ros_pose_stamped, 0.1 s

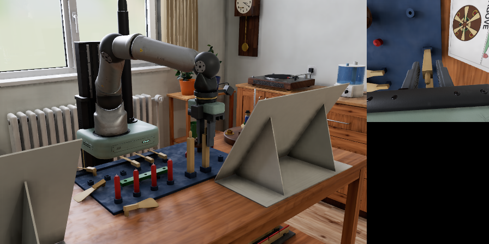R 675 -15 107, 0 0 -100, 100 0 0, 30. Base. Camera 1387 -678 431, -75 61 -26, 63 77 -1
pose: {position: {x: 0.6751, y: -0.0148, z: 0.1068}, orientation: {x: 0.707, y: 0.708, z: 0.000, w: 0.000}}
gripper: {position: 0.0305}
base: {forward: 0.0000, left: 0.0000, turn_left: 0.000}

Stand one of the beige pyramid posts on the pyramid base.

pose: {position: {x: 0.6751, y: -0.0147, z: 0.1066}, orientation: {x: 0.707, y: 0.708, z: 0.001, w: 0.000}}
gripper: {position: 0.0005}
base: {forward: 0.0000, left: 0.0001, turn_left: 0.000}
